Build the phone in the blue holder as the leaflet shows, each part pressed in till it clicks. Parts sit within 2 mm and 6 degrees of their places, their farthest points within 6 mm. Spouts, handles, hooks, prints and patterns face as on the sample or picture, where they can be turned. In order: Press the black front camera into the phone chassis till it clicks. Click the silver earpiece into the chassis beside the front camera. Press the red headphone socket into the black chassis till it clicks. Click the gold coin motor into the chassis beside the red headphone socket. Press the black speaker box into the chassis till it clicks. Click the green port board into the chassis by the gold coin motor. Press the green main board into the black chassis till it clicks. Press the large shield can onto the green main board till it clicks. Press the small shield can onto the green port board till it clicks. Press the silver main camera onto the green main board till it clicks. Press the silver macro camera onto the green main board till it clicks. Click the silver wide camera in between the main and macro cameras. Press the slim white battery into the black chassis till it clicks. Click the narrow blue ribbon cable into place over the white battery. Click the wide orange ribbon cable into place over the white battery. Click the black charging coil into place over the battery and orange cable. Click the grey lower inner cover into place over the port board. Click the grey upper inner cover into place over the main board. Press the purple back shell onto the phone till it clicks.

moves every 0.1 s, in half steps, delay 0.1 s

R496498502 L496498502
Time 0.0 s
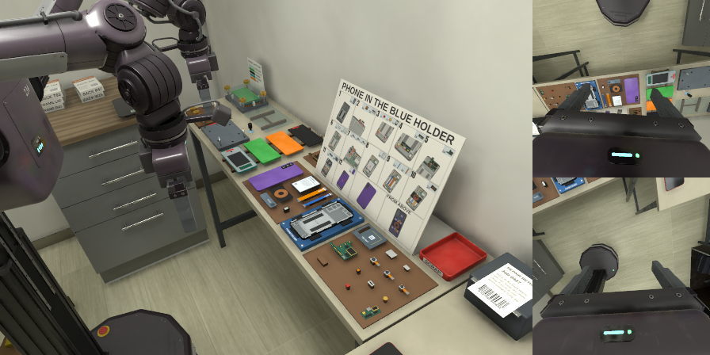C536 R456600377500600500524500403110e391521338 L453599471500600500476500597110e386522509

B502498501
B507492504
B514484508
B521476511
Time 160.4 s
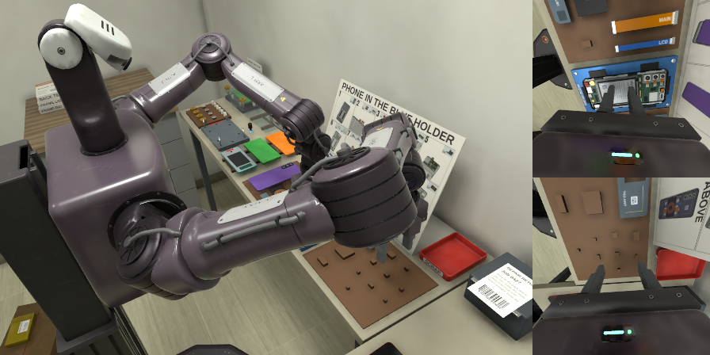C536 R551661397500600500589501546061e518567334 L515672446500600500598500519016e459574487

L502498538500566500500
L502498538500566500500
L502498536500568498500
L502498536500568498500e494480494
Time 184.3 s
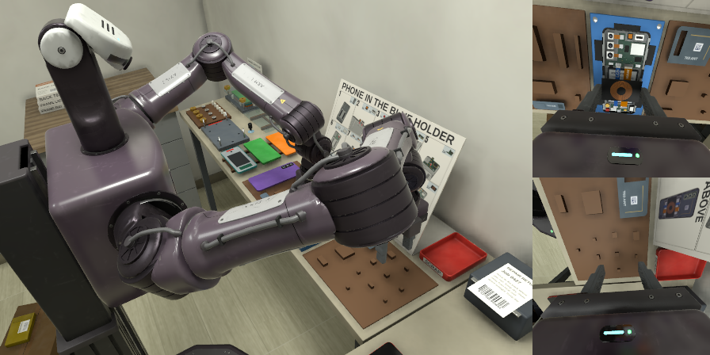C536 R551661397500600500589501546061e518567335 L514673442500600500546500411070e460574485

L498510500
L498508500
hold
L496502500500500500510
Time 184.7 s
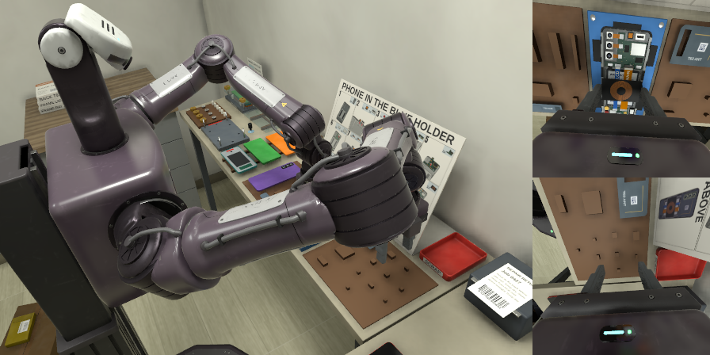C536 R551662397500600500589501546061e518567335 L514675442500600500546500411070e460575485

L496500502500500500505
hold
L498500500
L498500500
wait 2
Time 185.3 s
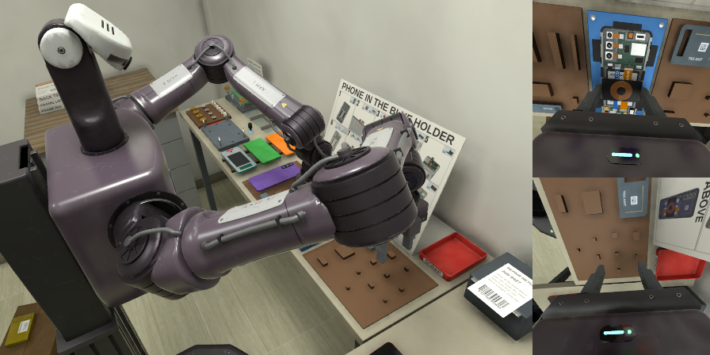C536 R551661397500600500589501546061e518567335 L514675442500600500546500411070e460575485

hold
hold
L496494500
L496490500
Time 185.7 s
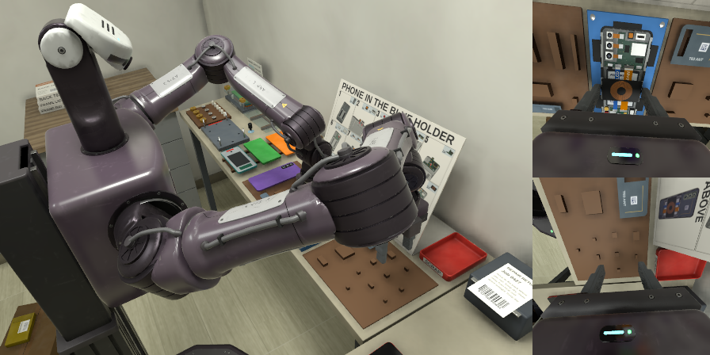C536 R551662397500600500589501546061e518567335 L514675442500600500546500411075e460575485

L498490500
hold
hold
L496498502500500500460
L496498502500500500460
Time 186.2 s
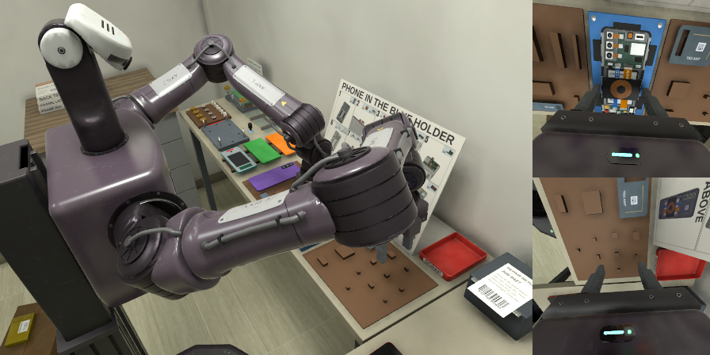C536 R551661397500600500589501546061e518567335 L514674442500600500546500411075e460574485

L498498500500500500460
L498498500500500500460
L496500500500500500471
hold
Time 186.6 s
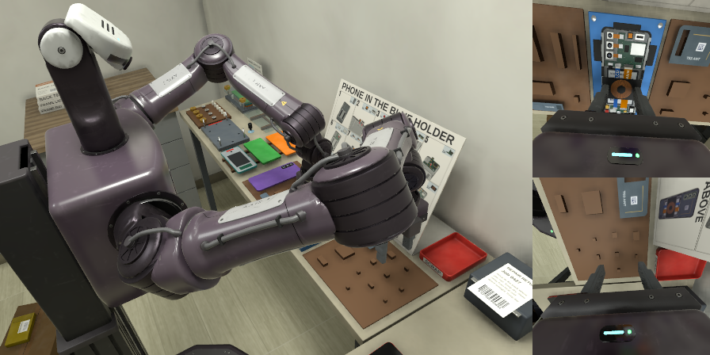C536 R551661397500600500589501546061e518567335 L514674442500600500546500411035e460574485

hold
hold
hold
L498502500
L498506500
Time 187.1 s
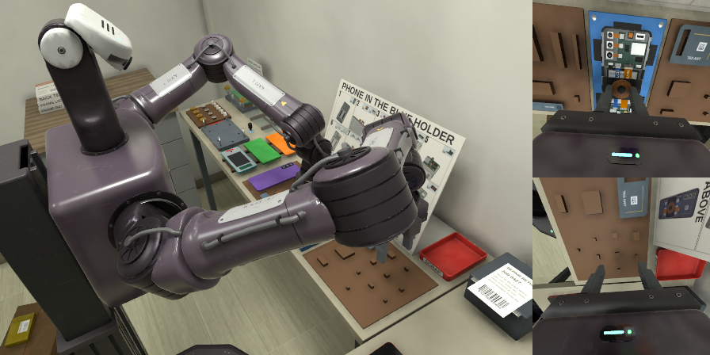C536 R551661397500600500589501546061e518567335 L514674442500600500546500411030e460575485

L498510502
L496514502
L496522502
L496528502
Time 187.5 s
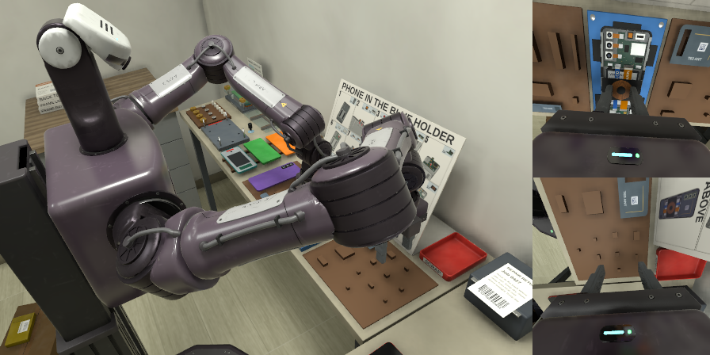C536 R551661397500600500589500546061e518567335 L514675442500600500546500411030e461575485

L496528502
hold
hold
L498512502
L496498502
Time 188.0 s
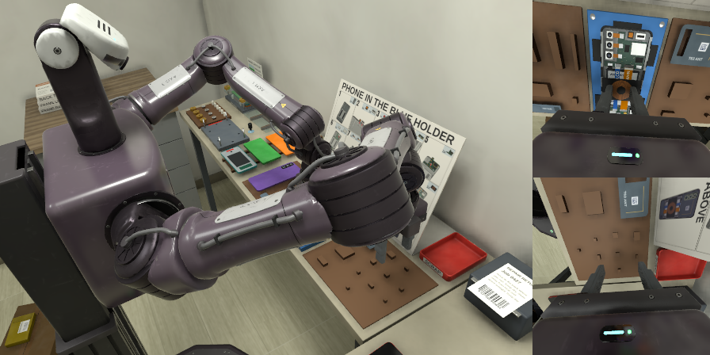C536 R551661397500600500589500546061e518568335 L514675442500600500546500411030e461576485

L498490502
L494486504500500498540
L479484513500500498540
L463486526500500500540
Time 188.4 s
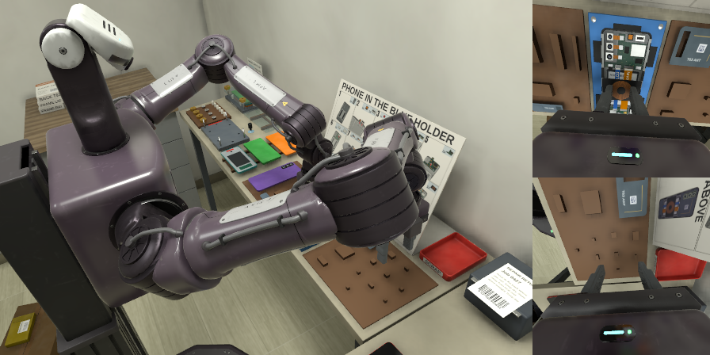C536 R552662397499600500589501546061e518567335 L514674443500600500546500411030e460575485

L447486545500500500540e461484544
L433488558500500500534e445480555
L426494563
L424500563
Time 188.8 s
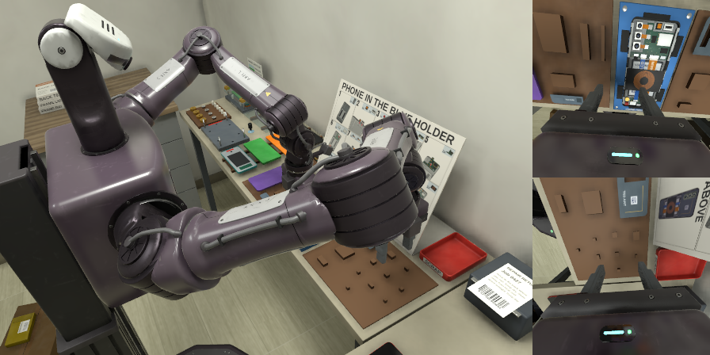C536 R551661397500600500589501546061e518567334 L504671452500600500546500411070e451571495

L426504563
L429508560
L443508549
L458508535
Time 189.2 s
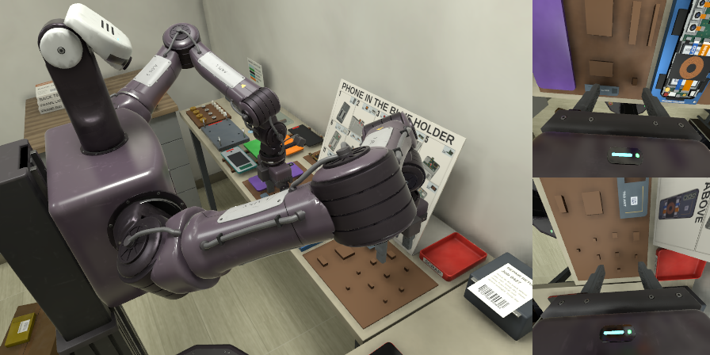C536 R551661397500600500589501546061e518567334 L488672465500600500546500411077e435571508

L475506520
L487504511
hold
hold
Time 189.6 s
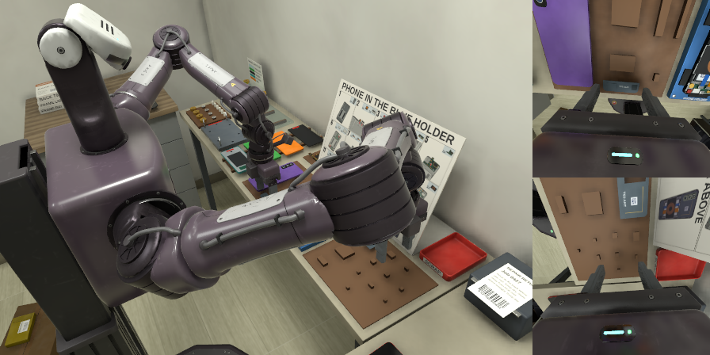C536 R551661397500600500589501546061e518567335 L482673471500600500546500411077e429573512

hold
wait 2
L500498498
hold
hold
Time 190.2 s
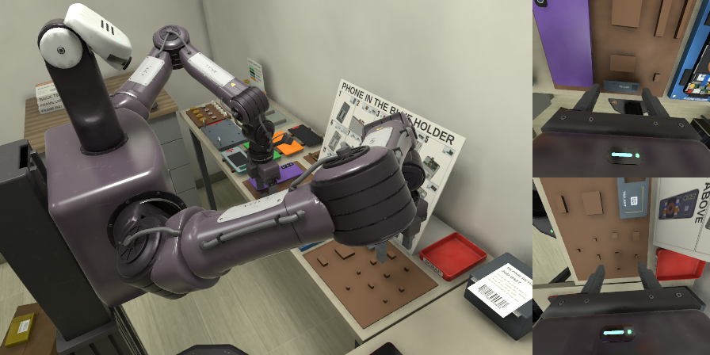C536 R551661397500600499589501546061e518567335 L482673471500600500546500411077e429572512

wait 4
L498508498e506500498
L496516498e510506497
L498516500e508506500
L498514500
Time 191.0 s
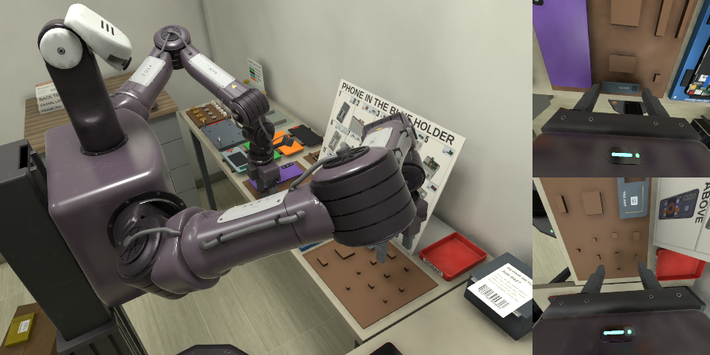C536 R551661397500600500589501546061e518567335 L482676471500600500546500411077e430573512

L498508500
L498504500500500498500
hold
hold
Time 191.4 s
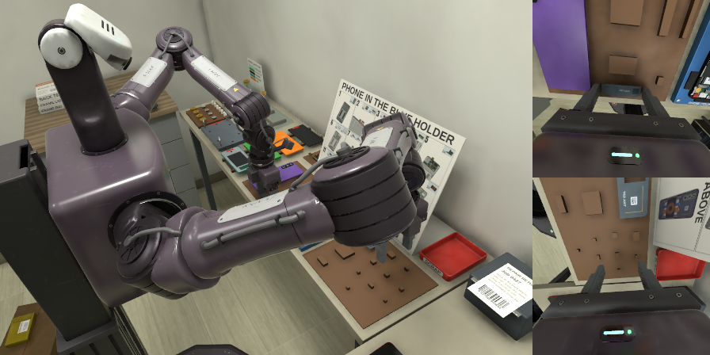C536 R551661397500600500589501546061e518567335 L482677471500600500546500411077e430574512

hold
L498498498500500500489
hold
hold
hold
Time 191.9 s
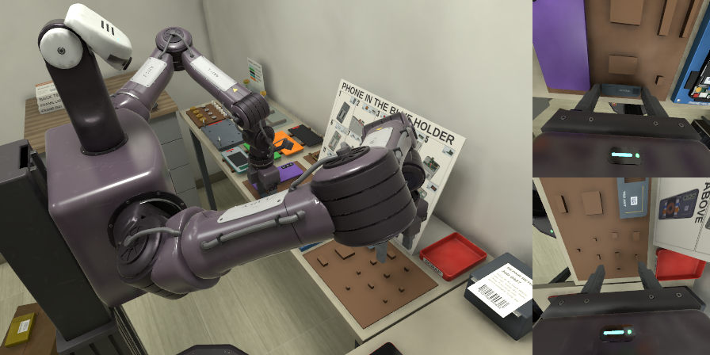C536 R551661397500600500589501546061e518567335 L482677471500600500546500411070e430574512

hold
hold
L498500500500500500496
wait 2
L498488500
L500476496
L509476481
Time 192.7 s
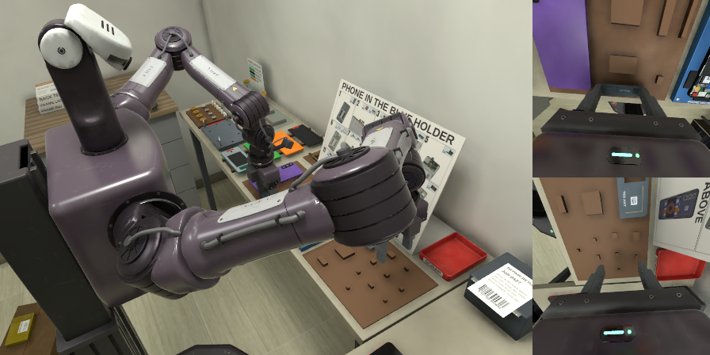C536 R551661397500600499589501546061e518567335 L482675470500600500546500411070e429573512

L518482465
L531484446
L540484432
L544488423e567492450
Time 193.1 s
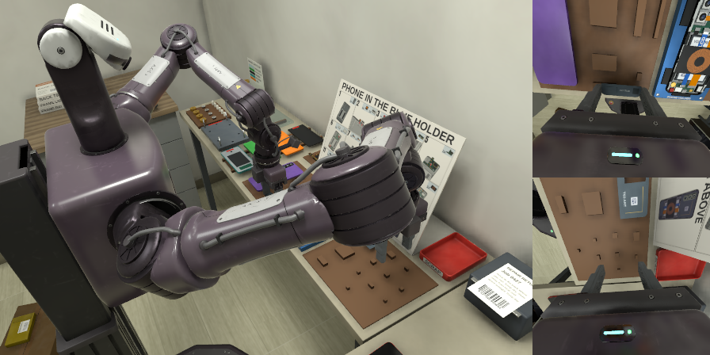C536 R551661397500600499589501546061e518567335 L487672462500600500546500411070e435571508

L543492421e567494444
L542498423e565502440
L540504428
L534506440
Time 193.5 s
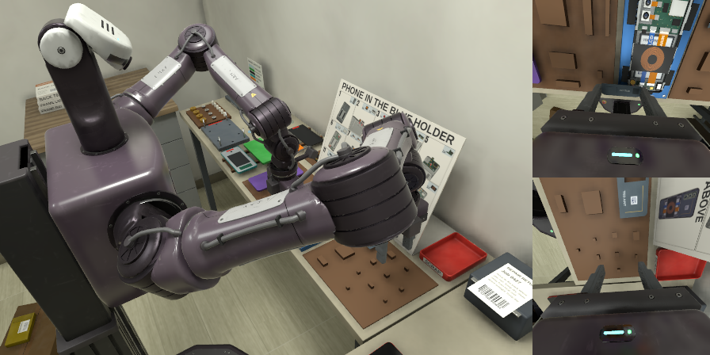C536 R551662397500600500589501546061e518567335 L497671445500600500546500411070e450570496

L524508459
L513506477
L503502490
hold
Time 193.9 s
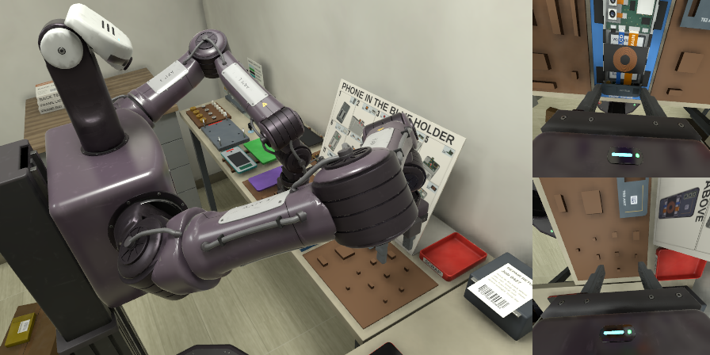C536 R551662397500600500589501546061e518567335 L502673436500600500546500411070e458572487

L498498500
hold
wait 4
L496500502
hold
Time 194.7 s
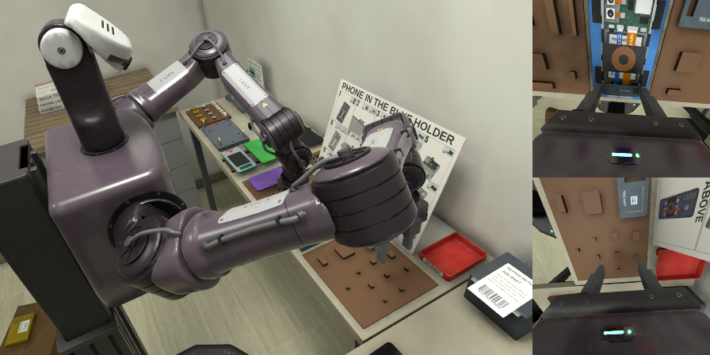C536 R551661397500600500589501546061e518567335 L502673436500600500546500411070e458572487

L496498502
hold
hold
hold
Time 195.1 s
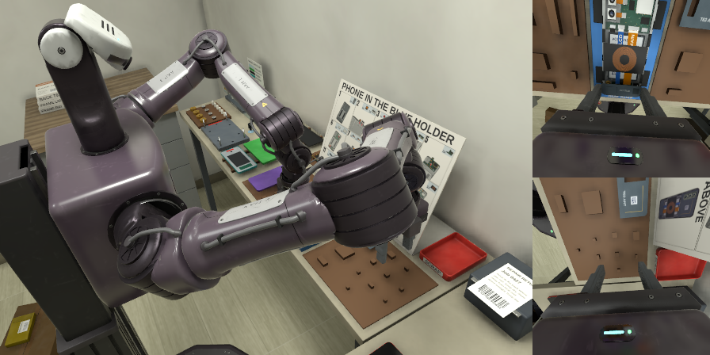C536 R551661397500600500589501546061e518567335 L502672436500600500546500411070e457572488

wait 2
L498504500
L496510500
L496510500
L498508500
L498504500
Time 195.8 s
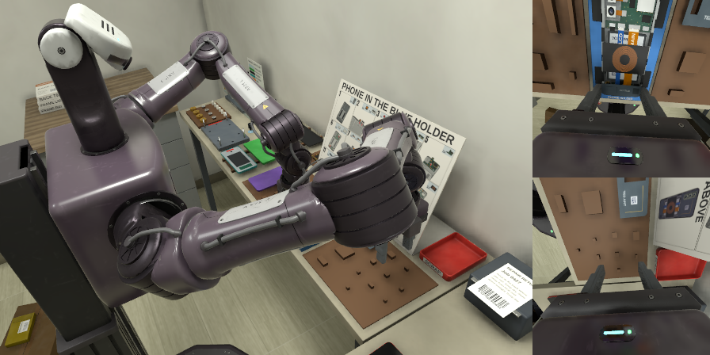C536 R551661397500600500589501546061e518567335 L502674436500600500546500411070e458573488

L498502500500500500510
L498500500500500500505
hold
hold
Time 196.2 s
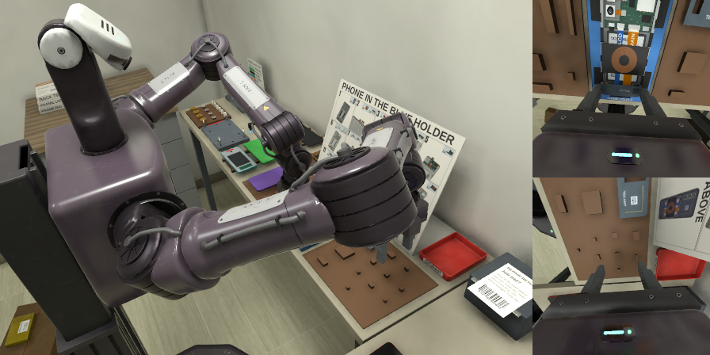C536 R551661397500600500589501546061e518567335 L502675436500600500546500411070e458574487

hold
L496494502
L496490500
L498490500
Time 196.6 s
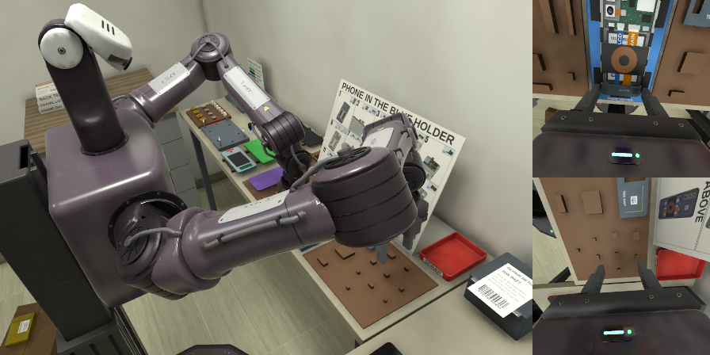C536 R551662397499600500589501546061e518567335 L502675436500600500546500411075e458574487

hold
hold
L496500502500500500460
L496500502500500500460
L498498500500500500460
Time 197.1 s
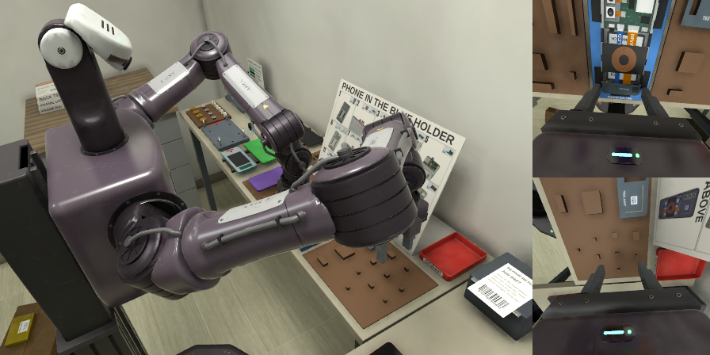C536 R551661397500600500589501546061e518567335 L502674436500600500546500411075e458573487

L498498500500500500460
hold
hold
hold
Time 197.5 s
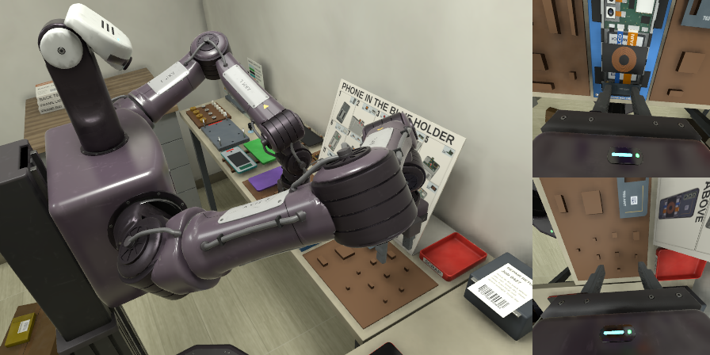C536 R551661397500600500589501546061e518567335 L502674436500600500546500411035e458573487

hold
hold
L496502500
L498506500
L498512500
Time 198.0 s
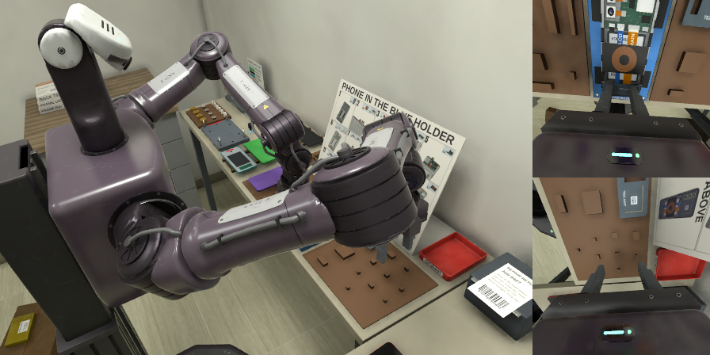C536 R551661397500600500589501546061e518567335 L502675436500600500546500411031e458574487

L498514500
L496522500
L496528502
hold
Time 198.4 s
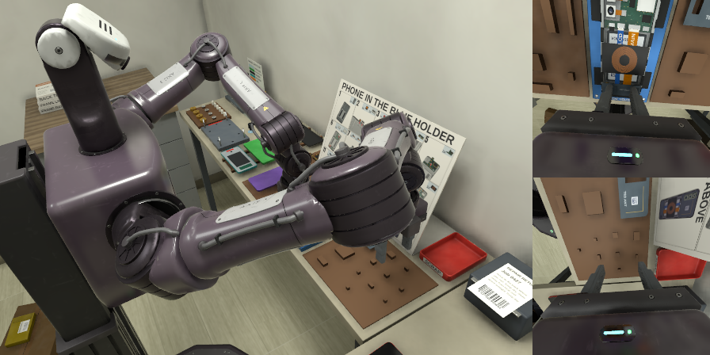C536 R551661397500600500589500546061e518567335 L502675436500600500546500411031e458574487

hold
R497504520 L498512500
R493508543 L496500500
R486514565 L496492500
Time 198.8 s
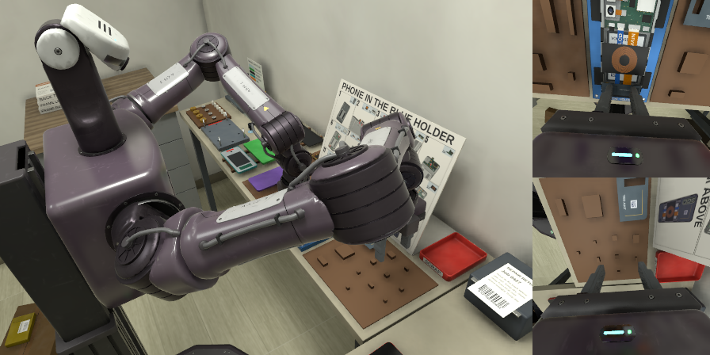C536 R551662399499600500589501546061e518568336 L502675436500600500546500411031e458574487

R479520579 L496486504500500498540
R477528586 L491480521500500498540
R477534584502500498500e505520580 L486478541500500500540e473482526
R480532569 L480476567500500500540e458480541
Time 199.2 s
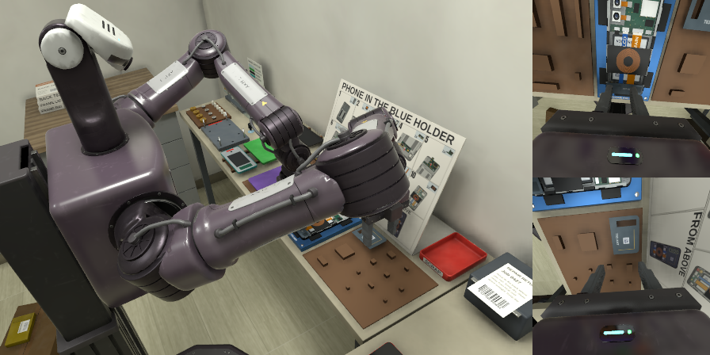C536 R547668417499600499589501546061e520571350 L502672439500600500546500411031e457573489

R487526549 L477472588500500500540e445482551
R492516529 L476474596500500500540e439486552
R495508512 L478478594500500500529e439490548
R498500504 L477482592e440492542
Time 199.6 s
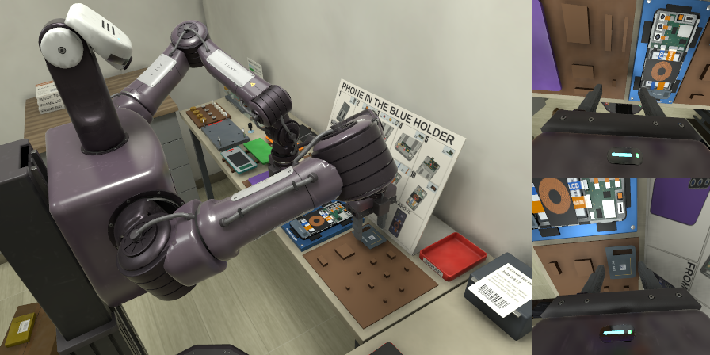C536 R545673426500600500589500546061e520574361 L497667459500600500546500411071e445568500

L475486592
L476490594
L478494595
L478500595
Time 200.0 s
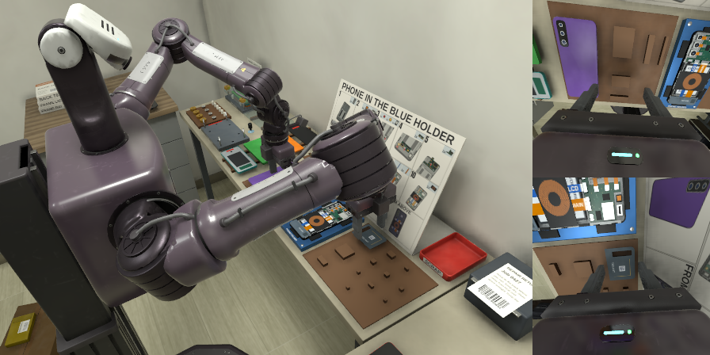C536 R545673427500600500589500546061e520574361 L492664479500600500546500411083e431568509

L477504590
L482504573e469504514
L487504551e484500505
L492502529
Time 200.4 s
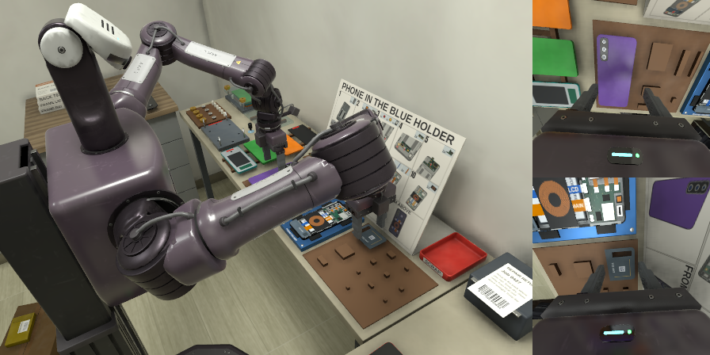C536 R545673427500600500589500546061e520574361 L488665499500600500546500411083e419569514

L497500512
L498498504
hold
hold
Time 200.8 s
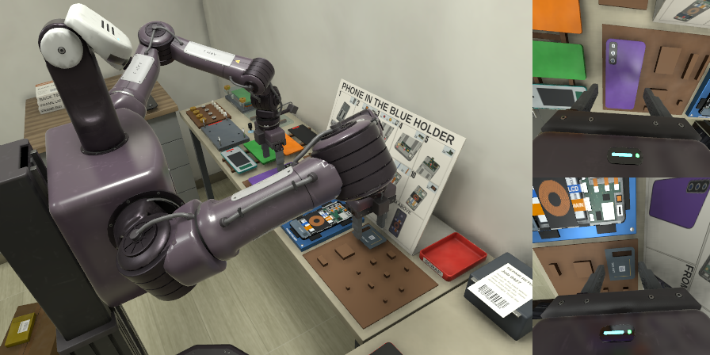C536 R545673427500600500589500546061e520574361 L487665501500600500546500411083e419570514

hold
hold
L500498496
R500500496 L502498494
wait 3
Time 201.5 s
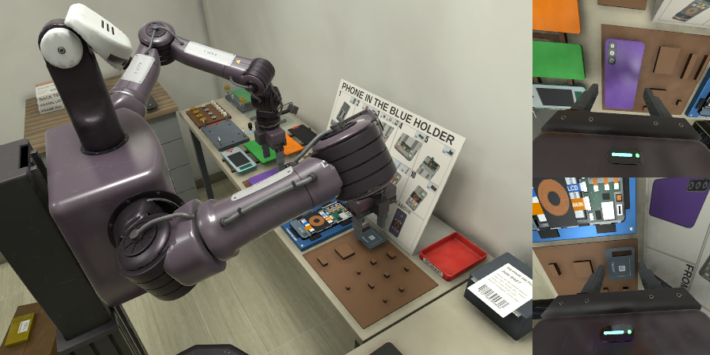C536 R545673427500600500589500546061e520574361 L488665500500600500546500411083e419570514

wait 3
R498506496
R498516496
R498516496
R500512498
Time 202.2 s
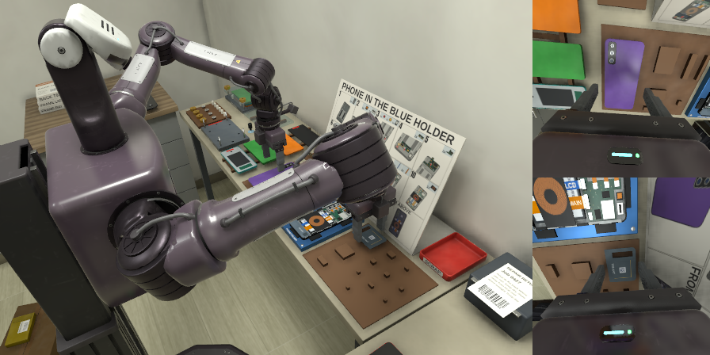C536 R545676426500600500589500546061e521575361 L488665500500600500546500411083e419570514

R500508498
R498504498
L498498496
R498500496500500500490
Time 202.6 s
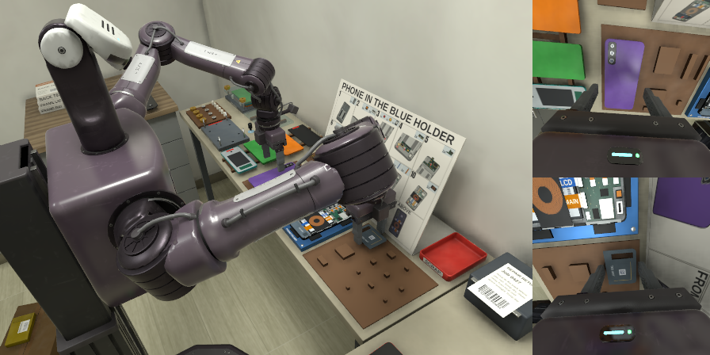C536 R545677426500600500589500546061e521577362 L488665500500600500546500411083e419570514

hold
hold
hold
hold
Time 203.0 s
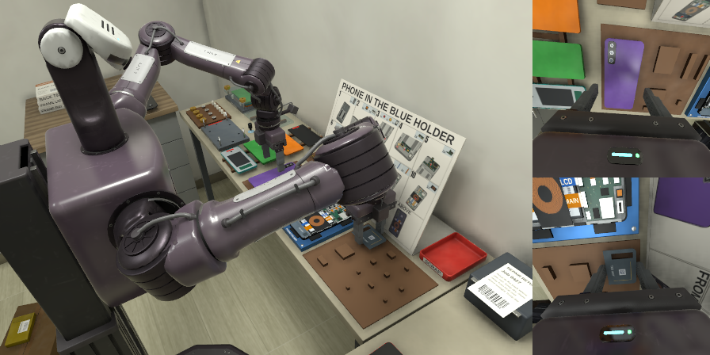C536 R545678426500600500589500546054e521577362 L488665500500600500546500411083e419570514

hold
R498498498500500500496
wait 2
R500486498
R498476500
R489476513
R478482527
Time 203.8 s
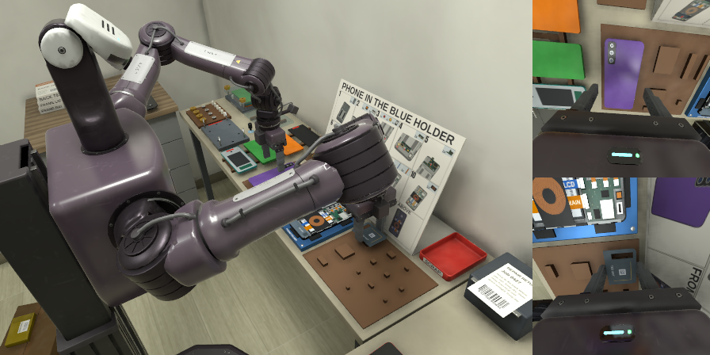C536 R545674427500600500589500546054e521575362 L488665500500600500546500411083e419570514

R465486546
R456486561
R454492567
R454498565e480506561
